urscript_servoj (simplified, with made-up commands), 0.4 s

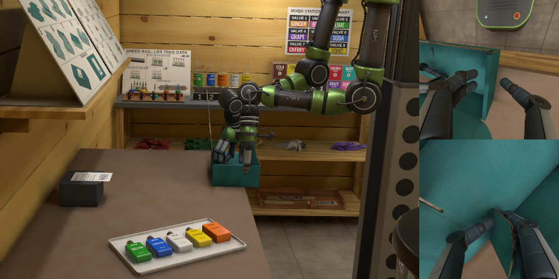R joints -21 6 74 -13 -95 -26, 485 -82 816, 30 20 -93, 60 72 35, 0, tips 0 1 141, 12 14 147, -12 12 147. L joints -15 -4 97 -21 -96 -78, 425 125 880, 1 -32 -95, 3 95 -32, 39, tips 0 28 145, 12 -28 147, -12 -28 147. Torso joints 771. Base. Camera 629 1788 1422, -5 -96 -27, -100 4 3
right: servoj([-0.3602, 0.1062, 1.2924, -0.2328, -1.6658, -0.4550])
right: rq_move(255)
right: set_thumb([0.000, 0.001, 0.141])
right: set_index([0.012, 0.014, 0.147])
right: set_middle([-0.012, 0.012, 0.147])
left: servoj([-0.2629, -0.0743, 1.6907, -0.3691, -1.6837, -1.3575])
left: rq_move(176)
left: set_thumb([0.000, 0.028, 0.145])
left: set_index([0.012, -0.028, 0.147])
left: set_middle([-0.012, -0.028, 0.147])
set_torso([0.771])
set_base([0.000, 0.000, 0.0000])

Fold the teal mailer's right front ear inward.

right: servoj([-0.3609, 0.1247, 1.2410, -0.2358, -1.6516, -0.4526])
right: set_thumb([0.000, 0.025, 0.125])
right: set_index([0.012, -0.016, 0.132])
right: set_middle([-0.012, -0.016, 0.132])
left: servoj([-0.3719, -0.0657, 1.7875, -0.3274, -1.6995, -1.2495])
left: rq_move(174)
left: set_thumb([0.000, 0.029, 0.146])
set_torso([0.770])
set_base([0.000, 0.000, -0.0001])
